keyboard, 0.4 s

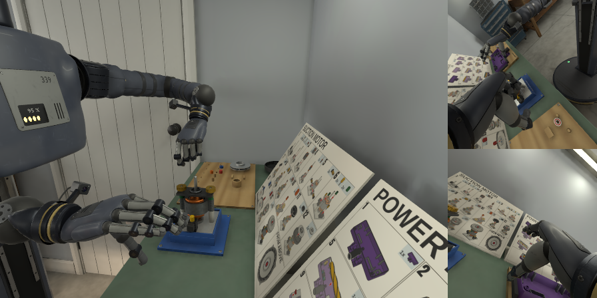R -110 246 313, 77 64 2, 64 -76 -11, 96, tips 15 -12 123, 21 106 124, 4 106 125, -13 107 122, -28 104 102. L -110 227 630, 0 100 0, 30 0 95, 31, tips 16 -14 111, 17 -76 108, 6 -44 75, -10 -40 66, -21 -39 59. Base. Camera 372, 0 28 96, 100 1 0

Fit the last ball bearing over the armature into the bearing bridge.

L> f38 w34 q27 x7 thumb 0 -3 -1 index 0 2 0
